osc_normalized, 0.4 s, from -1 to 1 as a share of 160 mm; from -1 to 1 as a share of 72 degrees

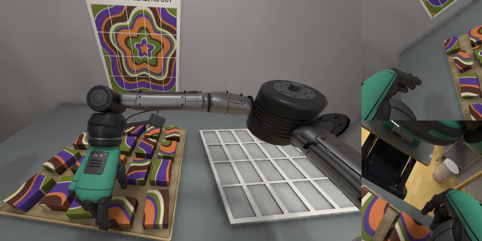R 343 90 67, 1 0 -100, -97 23 -1, 44, tips 15 6 124, 15 87 125, 6 44 74, -10 40 67, -21 39 60. L 443 385 226, 0 0 -100, -100 -1 0, 96, tips 15 12 123, 21 -106 124, 4 -106 125, -13 -107 122, -28 -104 102. Base. Head -10 23. Camera 180 -16 389, 81 -16 -56, -17 -98 3

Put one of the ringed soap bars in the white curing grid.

[0.006, 0.009, -0.065, 0.000, 0.000, 0.014, 0.08, 0.000, 0.000, 0.000, 0.000, 0.000, 0.000, 0.000, 0.000, 0.000, 0.000, 0.000, 0.000, 0.000, 0.000, 0.000, 0.000, 0.000, 0.000, 0.000, 0.000, 0.000, -1.00, 0.000, 0.000, 0.000, 0.000, 0.000, 0.000, 0.000, 0.000, 0.000, 0.000, 0.000, 0.000, 0.000, 0.000, 0.000, 0.000, 0.000, 0.000, 0.000, 0.000]
